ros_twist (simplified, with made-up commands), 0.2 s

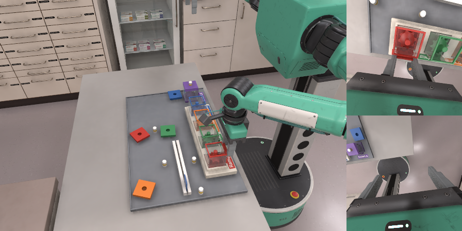R 416 -268 317, 0 0 -100, 0 -100 0, 110. L 454 380 95, 2 0 -100, -3 -100 0, 35. Base. Camera 709 896 716, -12 -74 -66, -98 19 -3

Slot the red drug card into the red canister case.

right_twist: {linear: {x: 0.000, y: 0.000, z: 0.000}, angular: {x: 0.00, y: 0.00, z: 0.00}}
right_gripper: {position: 0.110}
left_twist: {linear: {x: 0.000, y: 0.000, z: -0.041}, angular: {x: 0.00, y: 0.00, z: 0.00}}
left_gripper: {position: 0.029}
cmd_vel: {linear: {x: 0.000, y: 0.000}, angular: {z: 0.00}}
